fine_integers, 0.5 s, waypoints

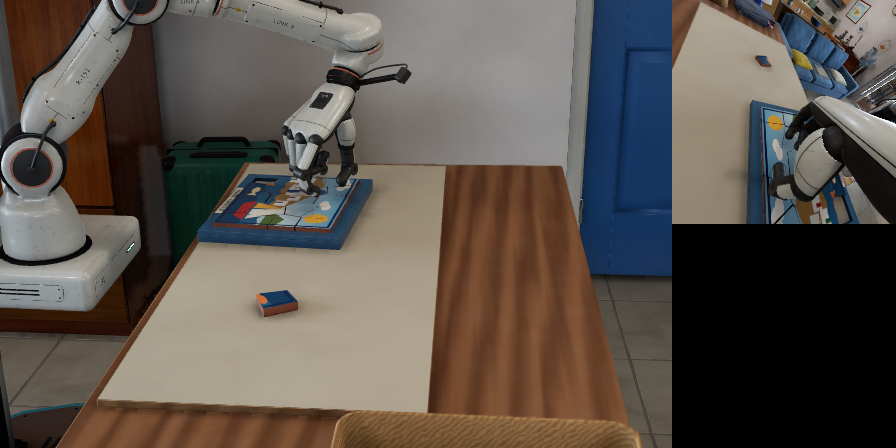R 599 85 68, 2 -2 -100, -55 -83 0, 31, tips 22 30 158, 22 103 160, 9 62 105, -14 57 94, -30 55 85. Base. Camera 861 -1649 697, -13 92 -37, 99 13 -3
59920,8462,6789,29973,-9078,439,3125,2222,2993,15830,2245,10327,15986,889,6169,10511,-1377,5721,9384,-2989,5513,8464,0,0,0

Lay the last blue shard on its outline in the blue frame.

59027,-2218,6642,26125,-17180,248,3135,2217,3020,15829,2202,10283,15920,890,6170,10523,-1383,5736,9394,-2954,5501,8459,-1,-1,2
